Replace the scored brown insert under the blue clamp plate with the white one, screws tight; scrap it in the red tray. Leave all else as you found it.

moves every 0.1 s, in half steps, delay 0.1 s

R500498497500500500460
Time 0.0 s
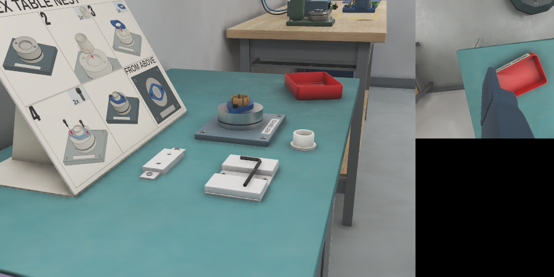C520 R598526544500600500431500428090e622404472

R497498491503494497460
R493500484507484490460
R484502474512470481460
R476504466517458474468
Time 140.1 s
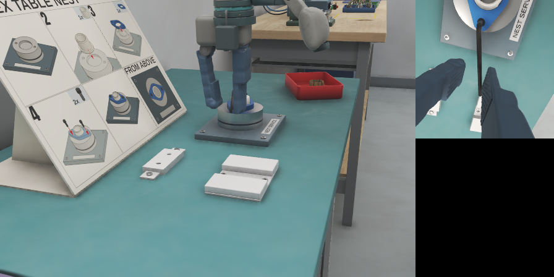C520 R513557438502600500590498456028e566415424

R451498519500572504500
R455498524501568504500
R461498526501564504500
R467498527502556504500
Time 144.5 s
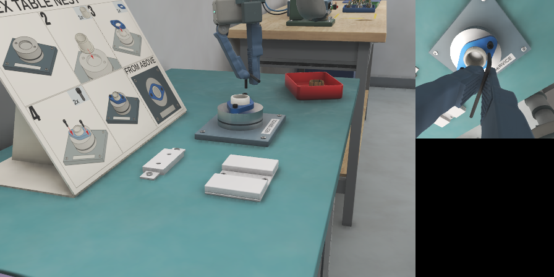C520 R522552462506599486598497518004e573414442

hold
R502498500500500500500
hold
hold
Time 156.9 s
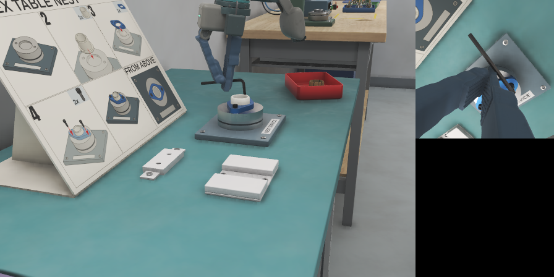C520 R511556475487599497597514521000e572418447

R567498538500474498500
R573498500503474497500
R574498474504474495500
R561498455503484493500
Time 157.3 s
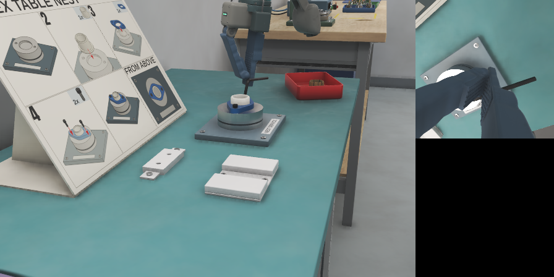C520 R523556479489599495592512537000e577416450

R542498444503494493500
R518498442503500493500
R503498446503500493500
R495498460503500493500
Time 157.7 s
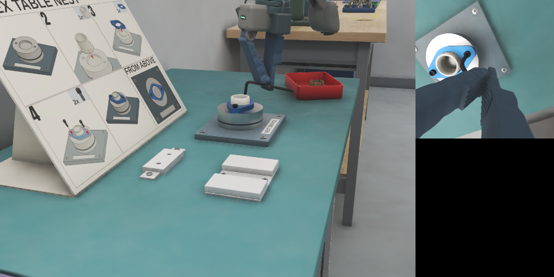C520 R530556469493600497591507542000e578411445

R494498471503500493500
R500490480
R508484484499498497528
R510484487500492496500
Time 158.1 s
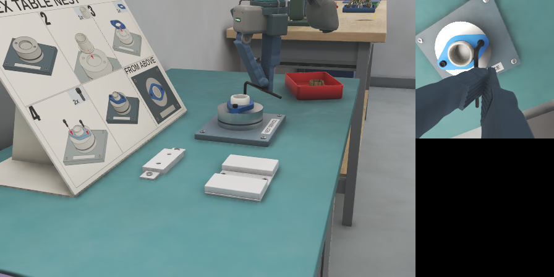C520 R529555463497600499591503542000e576410440

R508490488503486495500
hold
hold
hold
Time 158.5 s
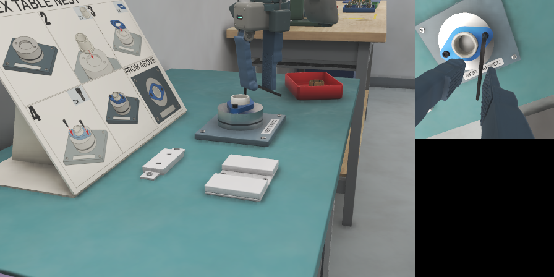C520 R529554461500600500588500548028e576409438

hold
hold
R512504495500490500500
R518510492500484500500
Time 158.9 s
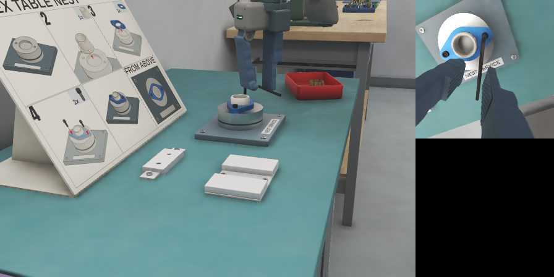C520 R530554461500600500588500548028e576409438

R518514485500492500500
R508512484500510500500
R497508479500532500500
R483502478500548500500
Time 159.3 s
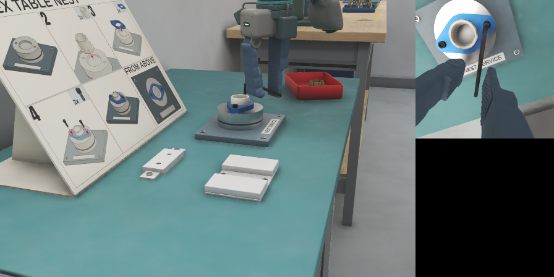C520 R532557458500600500587500549028e575409438

R472500476500562500500
R465498480499572502500
R460498485499578502500
R459496491500578500500
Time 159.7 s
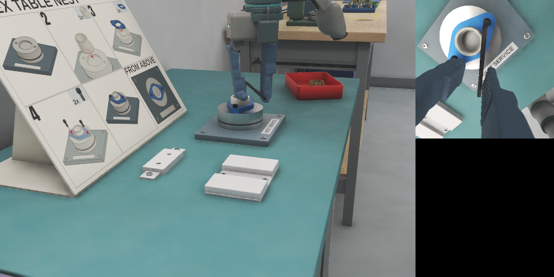C520 R526557454500600500600500505028e572411435

R456496497500578500500
R456498501500578502500
R455498509501578502500
R456498515499578503500
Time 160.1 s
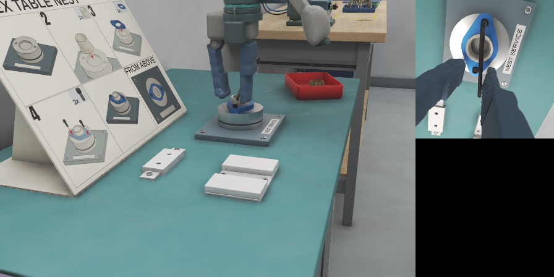C520 R517557453500600501588500452028e569415433

R457498522499578503500
R461496528500578503500
R465498533501578501500
R469498539501578503500
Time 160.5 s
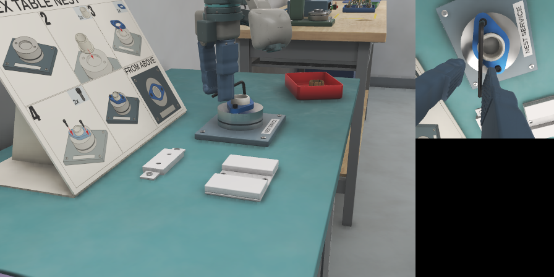C520 R509557457501600500550500413028e566419435

R474498545501578503500
R479498550501578503500
R488498553502580502500
R494498554502578502500
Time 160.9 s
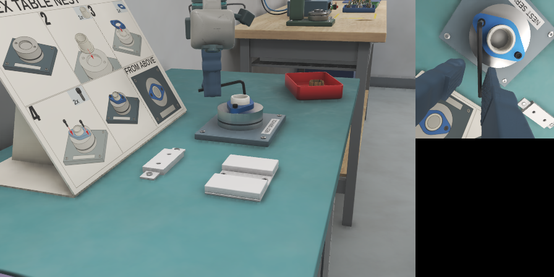C520 R504557465501600500497500400028e564424438

R501498552502572502500
R507498548502564501500
R511498543501556502500
R514498538501548502500
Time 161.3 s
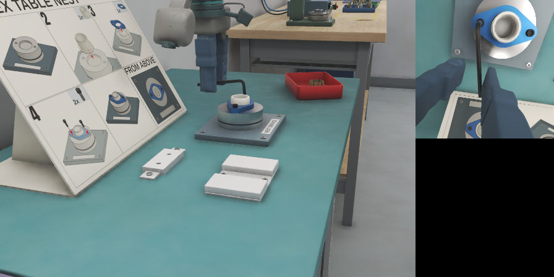C520 R503557473501600500451500413028e565426443

R515500533503538501500
R514500527503528500500
R514500520503516500500
R512500513500508500500
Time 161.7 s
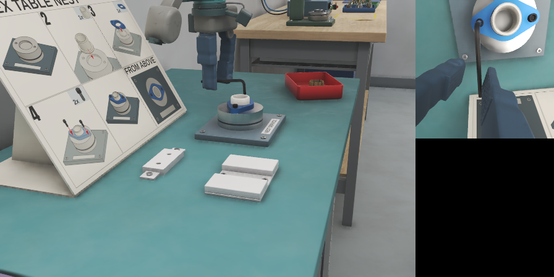C520 R504557477500600500432500427028e566427445

R511500512
hold
hold
R507502502501486499500
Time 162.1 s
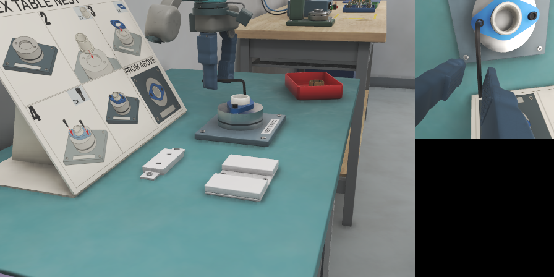C520 R504557477500600499431499428028e566426446

R502502493501470499500
R498502483501458499500
R497496477502458499500
R499482481501472502500
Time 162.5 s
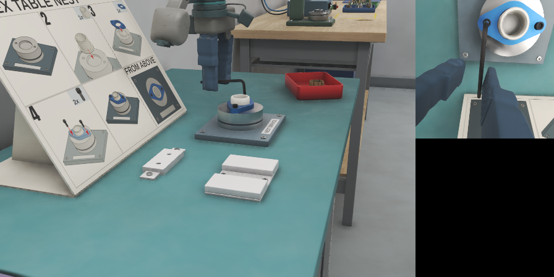C520 R504558475500600500447500415028e565427445

R504468495504490502486
R509460509510502506500
R510460515518506513500
R511468517521516528500
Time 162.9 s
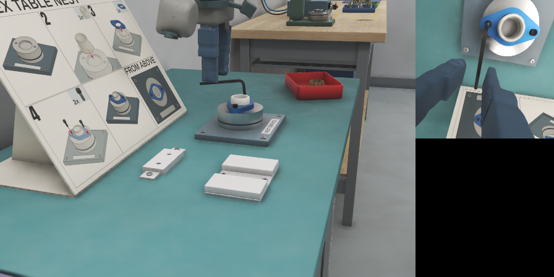C520 R504552475497600505453503412020e567422442

R512478519520524539500
R511486515512522534500
R507492507505516523500
R505496504500512514500
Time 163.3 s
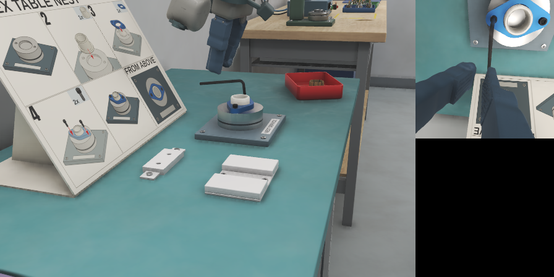C520 R505548478477596518441501419014e574412439

R504498502500512513500
R507496502500512513500
R505496503499510514500
R507496502498510513500
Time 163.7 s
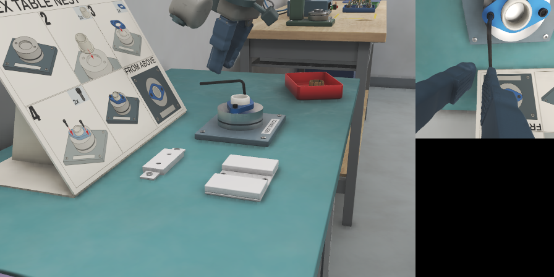C520 R506548478470593520434495425014e575411440

R506498503498510513500
R506498506501512513500
R504496504500512514500
R504498498498510514500
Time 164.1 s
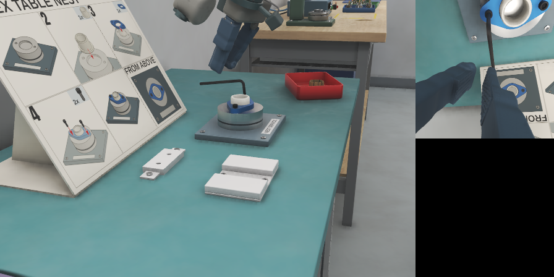C520 R506548480463591521430488430014e577410441

R504498498497510513500
R506498502497510513500
R506496505497510513500
R506496505498510513500
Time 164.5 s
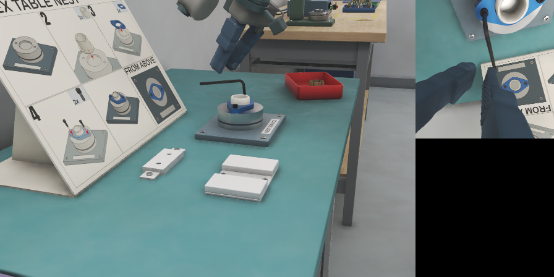C520 R507548480457587522426480435014e578409442

R505496503498510513500
R505496503498508515500
R507496504496508514500
R506496506498510512500
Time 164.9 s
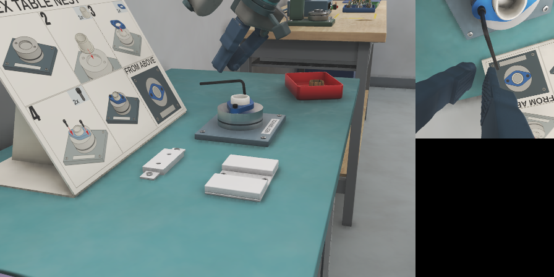C520 R508547481449583523425470441014e579409443

R504496505496510512500
R506496505496510518500
R509494515487514540500
R513492522474514561500
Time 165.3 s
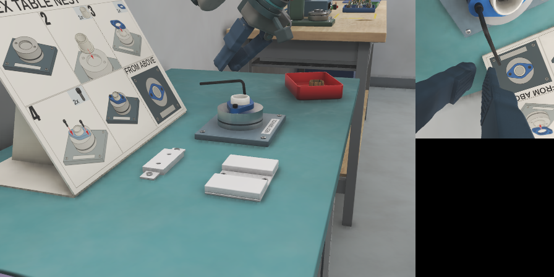C520 R508547482442578525425461447014e579409445

R514490517459506573500
R513486509451494576500
R514484500446482575500
R516484497444474569500
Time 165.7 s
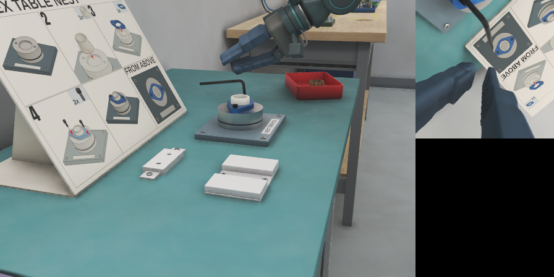C520 R510545485412546508453418467014e583420462

R520492495448470560500
R523504489455470550500
R517518483469476535500
R509528479481484522500
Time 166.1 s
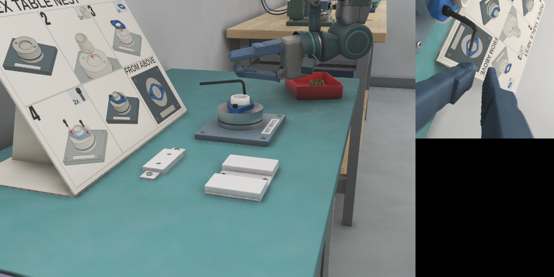C520 R514544484402508481493400495014e588443481

R501530480492492511500
R497526483
R498514491
R499504496
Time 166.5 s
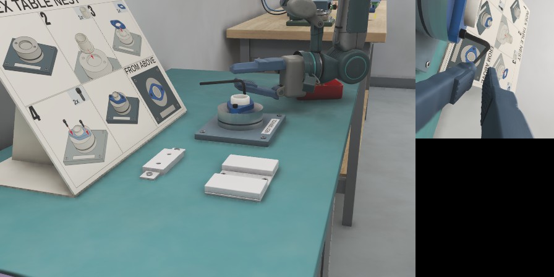C520 R514550481403500476500400500014e586456485

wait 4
R500498498
R498498498
hold
hold
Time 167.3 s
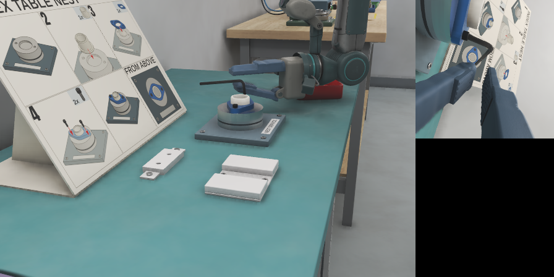C520 R514551481403500476500400500014e586457485

hold
R491496492498498500500
R482496486496498501500
R473498480493498503500
R472500476493498503500
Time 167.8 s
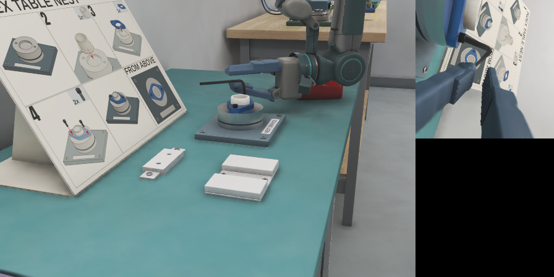C520 R511550480403499475501400502014e584457484

R478498477
R487498483
R496498489
hold
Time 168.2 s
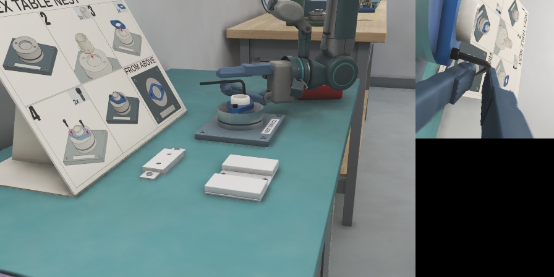C520 R507551476403497474502400504014e580459481

hold
R502498498500500500486
hold
hold
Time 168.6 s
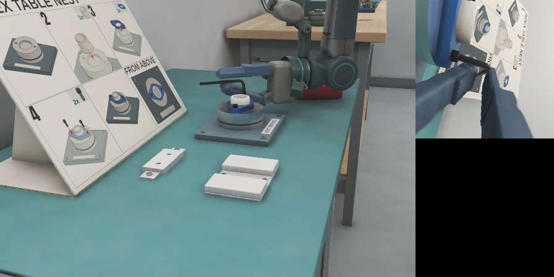C520 R507551476403497474501400504006e580459481

R500496500
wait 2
R500492500
R500486500
R502470498
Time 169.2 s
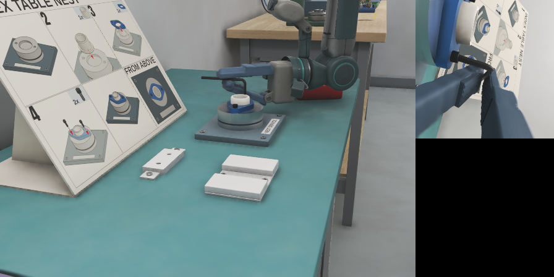C520 R507550476403498474501400504004e580458481

R508458491502498500500
R513450478508494500500
R514452462519488498500
R514468440535480498500
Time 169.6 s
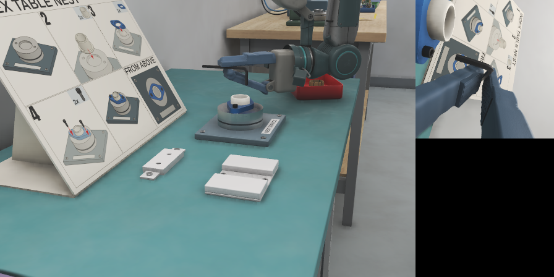C520 R508544474404498473501400502004e581451480

R513486423548472498500
R514504408558462502500
R515514402562456505500
R517520401564452508500
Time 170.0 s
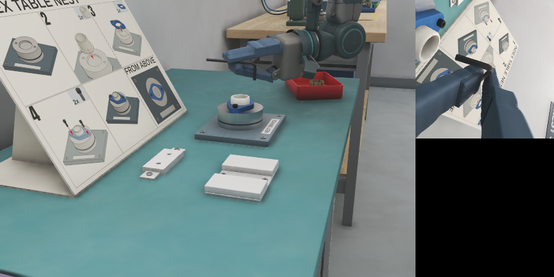C520 R511540460410510458503404472004e581440475

R517520402563450510500
R516518406560448515500
R517518411559446518500
R515518415555444521500
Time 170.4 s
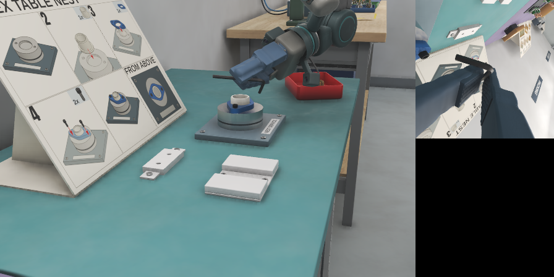C520 R514544441426527439525426438004e577434467

R516516418553444523500
R516516419550442525500
R518516422549442526500
R516516426544442528500
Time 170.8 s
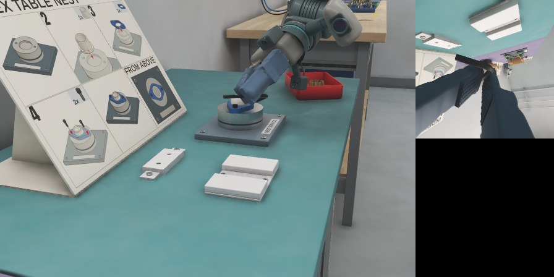C520 R517548424447542427561459432004e572429457

R516518430540442529500
R510524437534450525500
R504534443526460519500
R501544453516474513500
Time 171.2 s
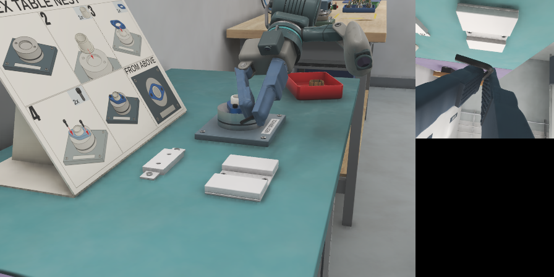C520 R519553410467555423589491455004e566426446

R498548461509484509500
R498544473
R498534482
R499518492
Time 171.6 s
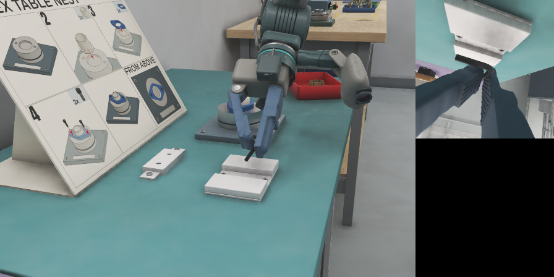C520 R519562401473559424594500467004e560433441

hold
hold
R504496499
hold
R502502499503500501500
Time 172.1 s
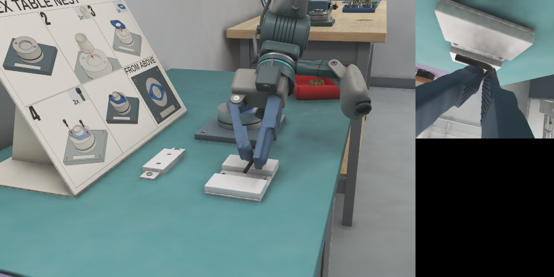C520 R518565400473559424594500467004e559435440

R503508503505500503500
R503514503505500503500
R503518503505502503500
R503516503505502503500
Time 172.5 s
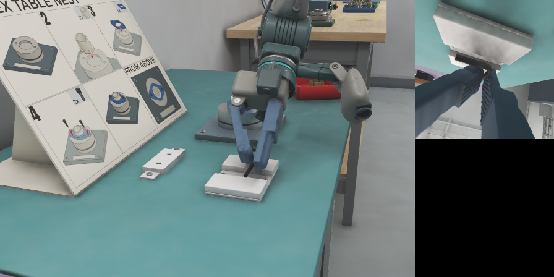C520 R518567401472561425594502467004e558436440

R504510501
R502504499
R502500499
hold
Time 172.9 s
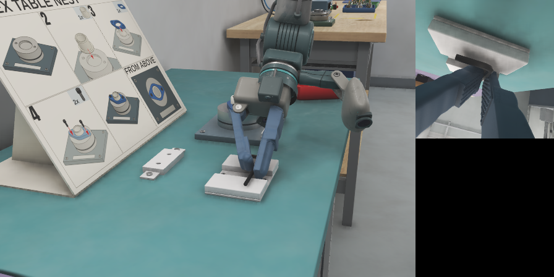C520 R518570401471562427594504466004e558437440

hold
R502500499500500500510
hold
hold
hold
